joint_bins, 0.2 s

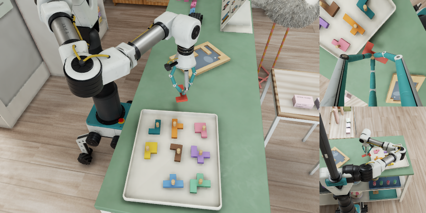R joints 68 56 -76 120 77 -92 -45, 503 -240 924, 0 0 -100, -30 95 0, 7, tips 0 -10 197, 8 5 198, -9 5 198. Torso joints 410. Base. Camera 573 -977 1660, -15 65 -75, 98 19 -3

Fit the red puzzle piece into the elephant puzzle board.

132 100 124 116 125 123 131 21 128 128 128 128 128 128 128 128 128 128 128 128 128
